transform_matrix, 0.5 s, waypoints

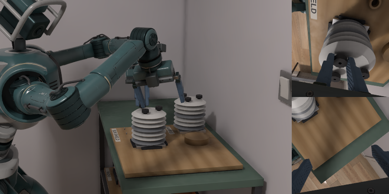R 435 -325 241, 33 22 -92, 87 -46 20, 110. L 440 -54 161, -3 -34 -94, 100 -9 0, 23. Base. Camera 77 -1545 582, 24 94 -25, 97 -24 0
right matrix: 0.374 0.867 0.329 0.435 0.861 -0.456 0.225 -0.325 0.345 0.199 -0.917 0.241; gripper: 0.110
left matrix: 0.089 0.996 -0.030 0.440 0.935 -0.094 -0.341 -0.054 -0.342 0.003 -0.940 0.161; gripper: 0.023
base: 0.000 0.000 0.000

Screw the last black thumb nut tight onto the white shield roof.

right matrix: 0.373 0.867 0.330 0.435 0.861 -0.456 0.224 -0.326 0.344 0.201 -0.917 0.241
left matrix: 0.051 0.999 -0.005 0.442 0.982 -0.051 -0.182 -0.057 -0.182 0.005 -0.983 0.159; gripper: 0.034
base: 0.000 -0.001 0.000
